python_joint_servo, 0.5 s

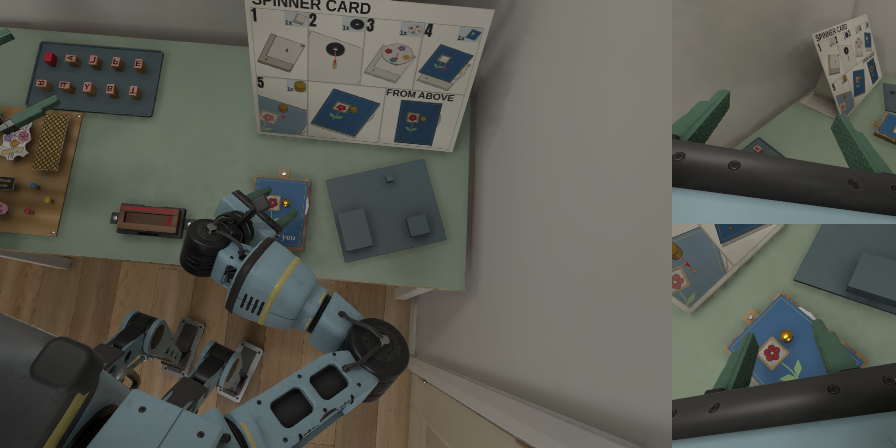R joints 63 37 -81 123 4 -100 -84, 446 -177 67, 66 -24 -71, -34 -94 0, 59. L joints 19 9 16 139 -128 68 -40, 463 235 274, 85 -50 -18, -53 -80 -28, 110. Torso joints 462. Base. Camera 274 -364 946, 20 8 -98, 36 -93 0
right.servo_j([1.102, 0.647, -1.409, 2.149, 0.077, -1.747, -1.458])
right.gripper.move(0.059)
left.servo_j([0.329, 0.159, 0.276, 2.428, -2.230, 1.187, -0.705])
left.gripper.move(0.110)
torso.move(0.462)
base.move(0.000, 0.000, 0.000)

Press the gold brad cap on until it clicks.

right.servo_j([1.189, 0.597, -1.464, 2.351, 0.152, -2.002, -1.381])
right.gripper.move(0.110)
left.servo_j([0.330, 0.160, 0.276, 2.428, -2.231, 1.187, -0.704])
